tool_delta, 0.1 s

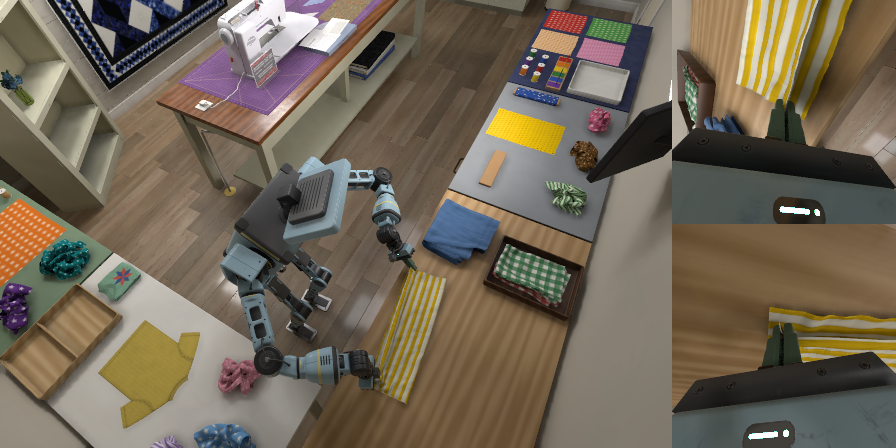R 23 1547 326, 23 97 -6, 10 4 99, 3. L 232 1548 801, 56 69 -46, -67 71 23, 2. Base. Camera 1576, -6 82 56, 100 8 0

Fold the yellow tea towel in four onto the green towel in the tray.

R504498505501500499497 L498505502500500500498 B500500500
